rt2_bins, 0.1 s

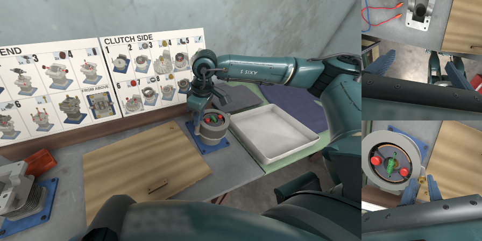R 427 -230 944, 0 -1 -100, -60 80 0, 24. L 299 330 1127, 0 0 -100, 0 -100 0, 110. Base. Camera 105 -30 1310, 66 -27 -70, -37 -93 0

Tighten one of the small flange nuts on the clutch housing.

0 128 128 128 128 128 174 198 128 128 128 128 128 128 0 128 128 128
